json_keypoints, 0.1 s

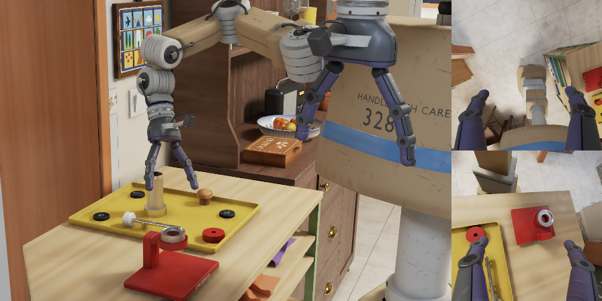R 183 -509 176, 19 45 -87, 96 9 25, 126, tips 0 -74 146, 0 74 147. L 403 67 435, 0 0 -100, 0 -100 0, 126, tips 0 75 146, 0 -74 147. Base. Camera 1030 451 633, -70 -66 -28, -69 72 2
{"right": {"points": [160.7, -562.6, 280.5, 112.5, -515.3, 157.3, 253.3, -502.3, 193.8], "thumb": [0.0, -74.4, 146.1], "index": [0.0, 73.7, 146.7]}, "left": {"points": [403.1, 67.1, 554.6, 402.7, -5.6, 434.4, 402.8, 140.5, 434.8], "thumb": [0.0, 74.6, 146.0], "index": [0.0, -74.1, 146.5]}, "base": [0.0, 0.0, 0.000]}

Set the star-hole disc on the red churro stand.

{"right": {"points": [98.7, -603.1, 295.2, 44.3, -568.1, 170.5, 188.7, -571.4, 192.2], "index": [0.0, 73.6, 146.7]}, "left": {"points": [403.1, 67.1, 554.3, 402.9, -5.7, 434.2, 402.9, 140.4, 434.5]}, "base": [0.1, 0.0, 0.000]}
